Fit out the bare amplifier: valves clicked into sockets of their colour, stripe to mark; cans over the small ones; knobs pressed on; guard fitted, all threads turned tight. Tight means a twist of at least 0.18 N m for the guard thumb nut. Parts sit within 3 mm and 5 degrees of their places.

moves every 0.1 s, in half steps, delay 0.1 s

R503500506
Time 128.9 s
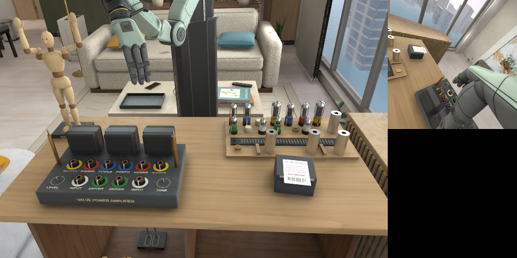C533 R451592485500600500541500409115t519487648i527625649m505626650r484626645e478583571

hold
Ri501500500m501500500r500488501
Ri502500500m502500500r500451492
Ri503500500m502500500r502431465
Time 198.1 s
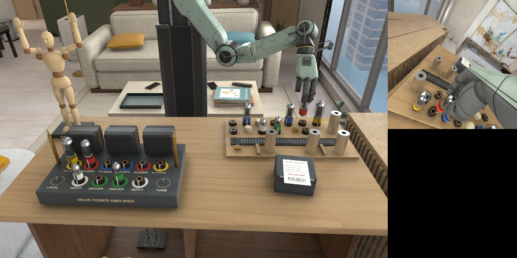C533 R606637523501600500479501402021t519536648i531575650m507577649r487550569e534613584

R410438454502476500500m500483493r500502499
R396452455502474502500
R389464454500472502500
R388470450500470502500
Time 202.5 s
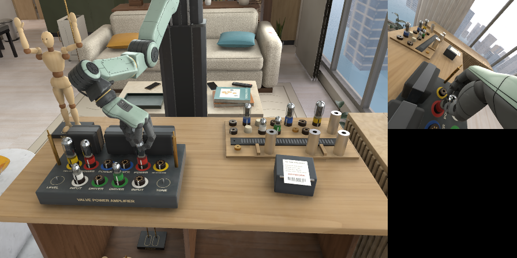C533 R451638448502600500596498472021t520536648i530575650m508577649r487552568e447592531

R500524500
R500528500
R500532500t504537485m499483493
R500536500
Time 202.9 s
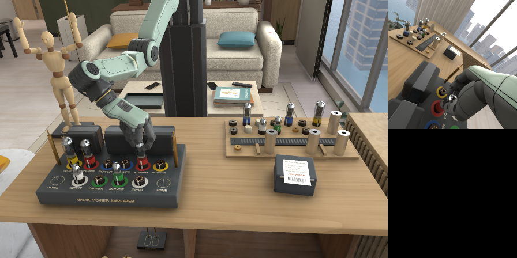C533 R451638448502600499596498472021t520536648i530575650m508577649r487552568e447592531

R500538500
R500540500
hold
hold
R500528500
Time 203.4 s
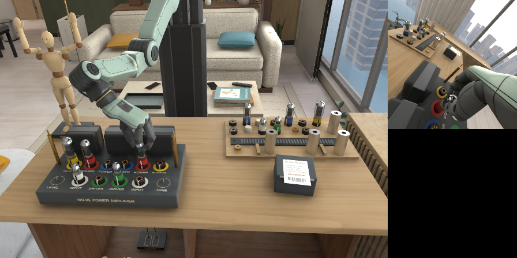C533 R451639448502600499596498472021t520536648i530575650m508577649r487552568e447592531

R500514500
R500504500
R500494500
R500494500
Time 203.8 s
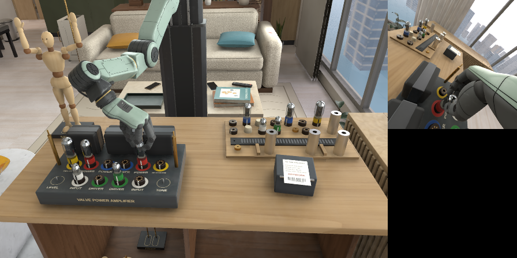C533 R451638448502600500596498472021t520536648i530575650m508577649r487552568e447592531

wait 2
R500498500t502519494i499490497m499491496
R500500500t501500500i500499500m500499500
Rt500499500i500501500m500501500
hold
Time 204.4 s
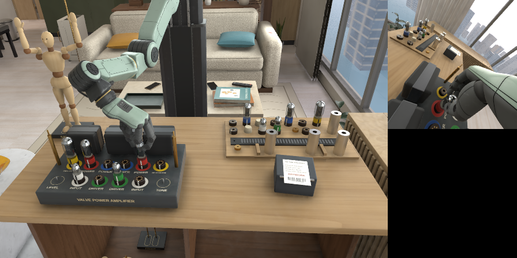C533 R451638448502600500596498472023t520535648i531576650m508577650r487552568e447592531

Rt500500499i499501500m500501500
hold
Rt500497500i500503500m500504500
R500498500t500497500i500504499
R502480500i500503499
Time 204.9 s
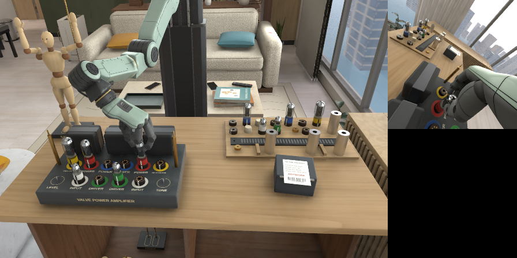C533 R451638448502600500596498472028t520533648i530579650m508580650r487552568e447592531

R505460503t500497501i500502500m500502500r500498505
R525456515500506500500t499495501i500505501m500504500r500497508
R550462527500512500500t499495501m500504500r500497508
R568474536500516500500i500504500r500499506
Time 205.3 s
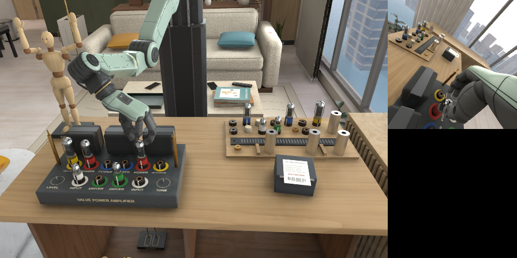C533 R453631449502600500596498470036t520528649i530583650m508584650r487550572e448594532

R575482540502518500500r500500504
R582488543502520500500r500500503
R594490545502522498500
R605494549502524498500
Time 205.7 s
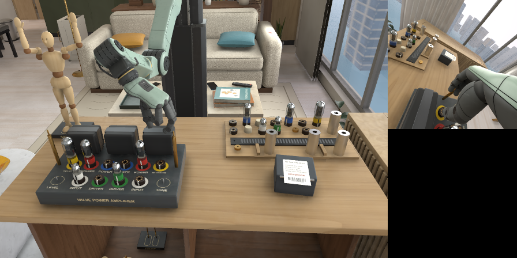C533 R469626457501600499591498458043t519525649i530587650m508587650r487549579e458606540

R613496549502526500500
R615498549502528500500
R615498549502528500500
R615498549500528500500
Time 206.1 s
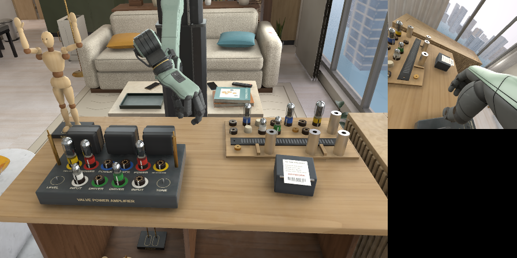C533 R493625467501600500580499440043t519525649i530587650m508587650r487549580e471617552

R616500551500528500500
R616500551502526500500
R616500551502526500500
R614502551500528498500
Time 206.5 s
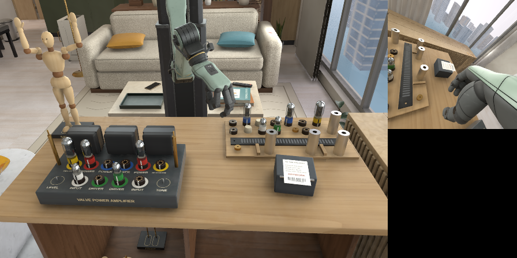C533 R519625478501600500566500424043t519525649i530587650m508587650r487549580e484623562

R614502551500528498500
R614500551500526500500
R614502553500526500500
R614504553500526500500
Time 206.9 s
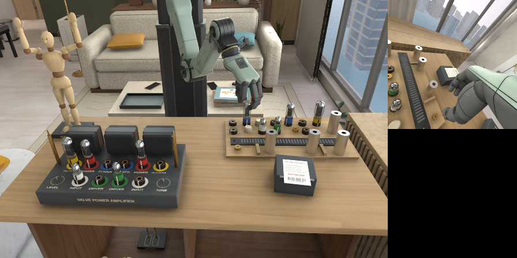C533 R544625489501600500548500412043t519525649i530587650m508587650r487549580e496625570

R614504551502526500500
R614504551502528500500
R614506551500528500500
R614508553500526498500
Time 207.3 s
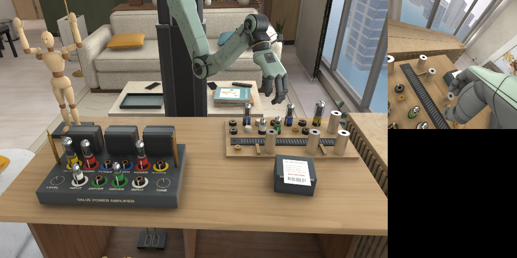C533 R569626501500600500528500404043t519525649i530587650m508587650r487549580e510623575

R614510553500526498500
R614514551500526500500
R614518551500526500500
R610520550500526500500
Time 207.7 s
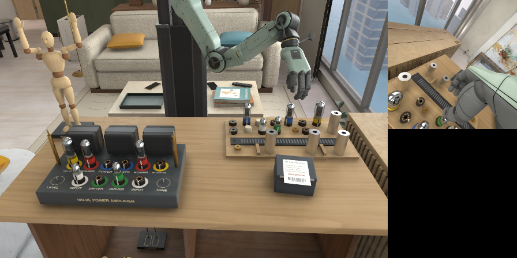C533 R595628512500600500508500400043t519525649i530587650m508587650r487549580e526617579

R599524546500524498500
R588528542500522498500
R565532532500516498500
R542534518500510498500
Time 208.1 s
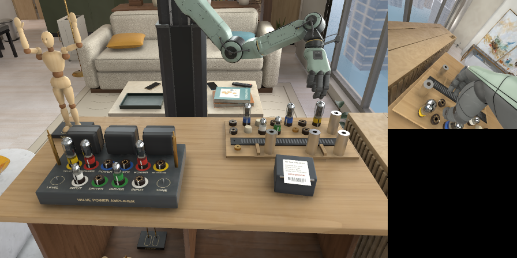C533 R617634522499600500489500401043t519525649i530587650m508587650r487549580e542606583

R518526507
R505510503
hold
hold
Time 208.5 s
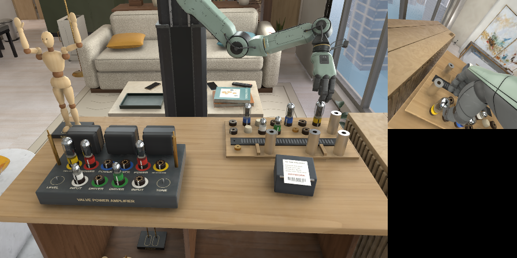C533 R623639525500600500484500401043t519525649i530587650m508587650r487549580e545603584

R500516498
R500536498t500503500i500498500m500498500
R500542498t500507500i500495500m500495500
R500536498m500495500
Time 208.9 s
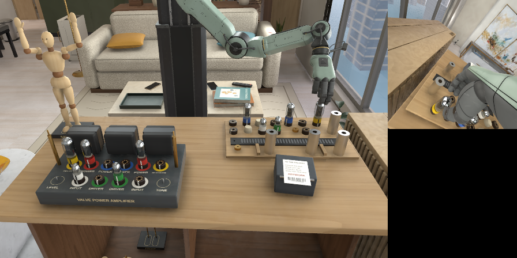C533 R623643525500600500484500401042t519526649i530587650m508586650r487549580e544604584

R500526500t500506500i500495500m500495500
R498516500t500505500i500495500m500495500
R498508500t500500499i500495500m501500500
R500506500t501509497i500497499m500496498
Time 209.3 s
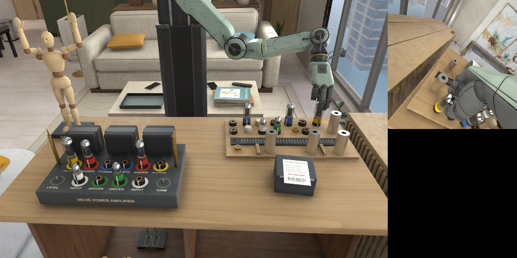C533 R623649524500600500484500401031t519532649i530581650m508581650r487549580e544605585

Rt502525493i499491497m499490496r500500497
Rt504538486i498484494m499483493r500500496
Rt505540484i498482494m499481492
R498502500i497481494r500500497
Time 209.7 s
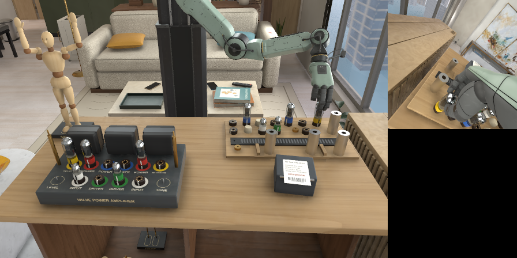C533 R623649524500600500484500401027t519534648i531580650m508581649r487549577e544605585

R498500500t505538485r500500497
R500488500r500500497
R500472500r500501497
R500448500r500501497
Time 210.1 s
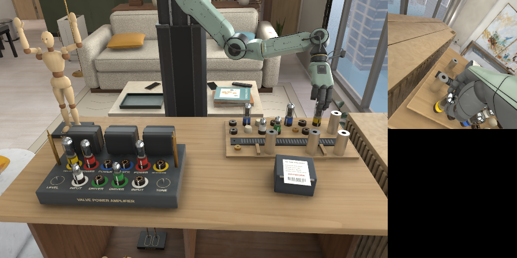C533 R623649525500600500484500401027t519535648i530580650m507580649r487549573e544605585

R498434500
R500432500r500501497
R500444500
R500468500
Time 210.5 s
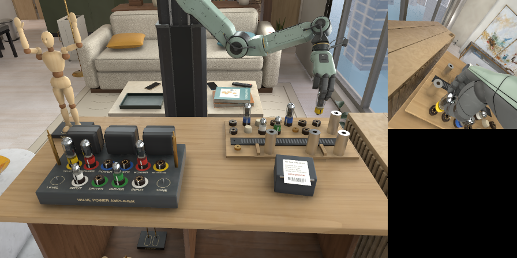C533 R623636525500600500484500401027t519535648i530580650m507580649r487550570e546603584

Rr500501499
hold
hold
R477490488
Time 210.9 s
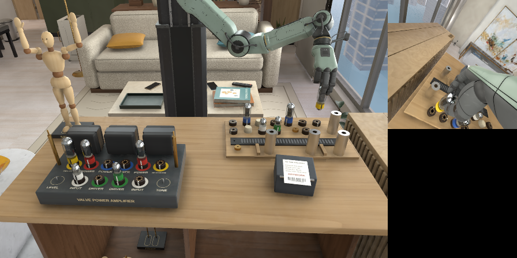C533 R623632525500600500484500401027t519535648i530580650m507580649r487551568e547602584

R450480475500502502500
R419470461
R399462450500502500500
R389462444
